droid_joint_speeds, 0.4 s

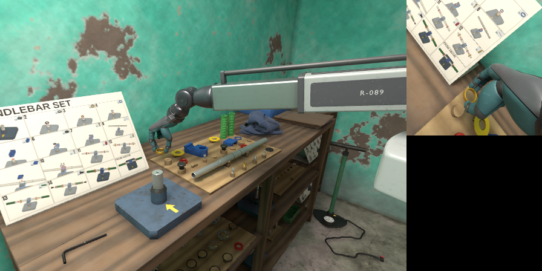R joints -33 82 221 -1 -44 2, 718 453 66, 0 1 -100, 85 52 0, 30, tips 15 22 122, 24 67 123, 7 67 123, -8 29 68, -17 31 61. Torso joints 687. Base. Camera -53 769 433, 78 -51 -36, -55 -84 2

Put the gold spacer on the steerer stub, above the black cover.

[-0.24, 0.09, -0.111, 0.01, -0.09, 0.01, 0.84, 0.001, 0.005, 0.000, 0.000, -0.002, 0.000, -0.002, -0.004, -0.001, -0.002, 0.000, -0.004, 0.001, 0.000, -0.004, 0.000, 0.000, 0.000, 0.000]
